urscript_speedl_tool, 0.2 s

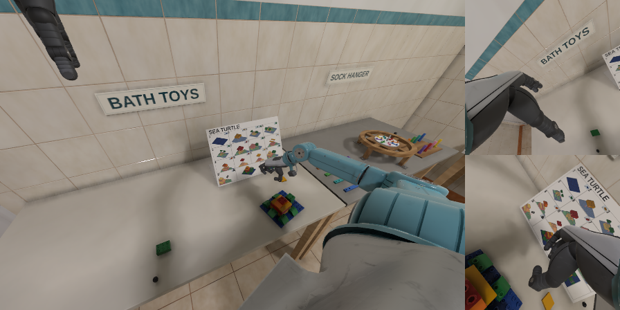R 180 543 520, 0 100 0, -76 0 65, 25, tips 16 19 108, 16 75 108, 6 43 75. L -246 36 266, 0 100 0, 63 0 -77, 96, tips 15 12 123, 21 -106 124, 4 -106 125. Base. Camera 634, 0 62 79, 100 0 0

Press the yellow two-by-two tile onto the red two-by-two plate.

speedl(in_tool([-0.231, -0.056, 0.046, -0.02, -0.02, 0.94]), a=5) # right
rq_move(184) # right
set_thumb([-0.001, -0.002, -0.007]) # right
set_index([0.000, 0.000, 0.000]) # right
set_middle([0.000, 0.000, 0.000]) # right
speedl(in_tool([0.000, 0.000, 0.000, 0.00, 0.00, 0.00]), a=5) # left
rq_move(0) # left
set_thumb([0.000, 0.000, 0.000]) # left
set_index([0.000, 0.000, 0.000]) # left
set_middle([0.000, 0.000, 0.000]) # left
set_base([0.000, 0.000, 0.00])
